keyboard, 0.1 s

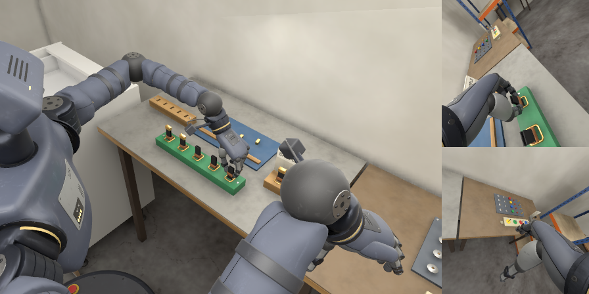R 210 469 280, 0 100 0, 98 0 22, 96, tips 15 -12 123, 21 106 124, 4 106 125, -13 107 122, -28 104 102. L 56 743 733, 0 100 0, -76 0 65, 9, tips 15 -30 124, 16 -64 125, 6 -45 63, -10 -43 56, -22 -42 51. Base. Camera 802, 2 66 75, 100 -3 0

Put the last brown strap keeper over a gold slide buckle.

L> f3 x9
